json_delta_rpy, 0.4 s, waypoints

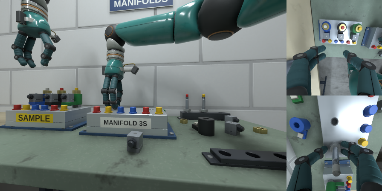R 506 142 76, -1 1 -100, -100 -1 1, 34, tips 0 -26 145, 12 25 147, -12 25 147. L 463 397 217, 1 -1 -100, 0 -100 1, 44, tips 0 32 146, 12 -30 147, -12 -30 147. Base. Head 6 0. Camera 183 9 105, 99 10 0, 10 -99 0

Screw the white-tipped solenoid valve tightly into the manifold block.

{"right": {"position": {"x": -0.1, "y": 0.8, "z": -0.6}, "rotation": {"roll": -0.1, "pitch": -0.3, "yaw": 25.7}, "grip": 0.15, "thumb": {"thumb_x": 0.0, "thumb_y": 6.8, "thumb_z": 0.0}, "index": {"index_x": 0.0, "index_y": -8.3, "index_z": 0.0}, "middle": {"middle_x": 0.0, "middle_y": -8.6, "middle_z": 0.0}}, "left": {"position": {"x": 0.0, "y": -0.2, "z": 0.2}, "rotation": {"roll": 0.3, "pitch": 0.3, "yaw": 0.0}, "grip": 0.36, "thumb": {"thumb_x": 0.0, "thumb_y": 0.3, "thumb_z": 0.3}, "index": {"index_x": 0.0, "index_y": -0.4, "index_z": 0.1}, "middle": {"middle_x": 0.0, "middle_y": -0.4, "middle_z": 0.1}}, "base": {"forward": 0.4, "left": 0.2, "turn_left": 0.0}, "head": {"pan": 0.0, "tilt": -0.1}}
